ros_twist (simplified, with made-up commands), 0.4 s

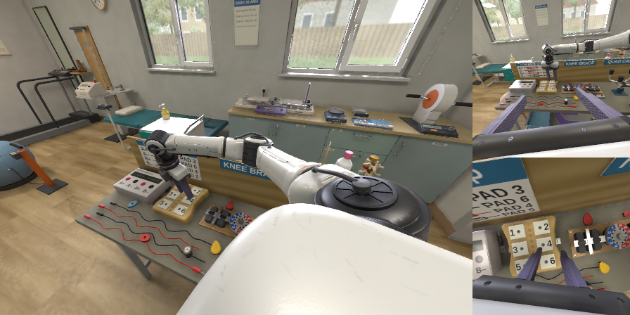R 535 -355 113, -2 -17 -99, -99 14 0, 48. L 400 69 323, 30 -89 -35, -94 -34 6, 128. Base. Head -58 34. Camera 113 -76 597, 44 -70 -56, -85 -53 0

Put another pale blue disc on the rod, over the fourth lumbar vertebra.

right_twist: {linear: {x: 0.002, y: 0.002, z: -0.001}, angular: {x: 0.00, y: 0.00, z: 0.00}}
right_gripper: {position: 0.048}
left_twist: {linear: {x: 0.000, y: 0.000, z: 0.000}, angular: {x: 0.00, y: 0.00, z: 0.00}}
left_gripper: {position: 0.128}
cmd_vel: {linear: {x: 0.211, y: 0.008}, angular: {z: 0.205}}
head: {pan: 0.00, tilt: 0.00}
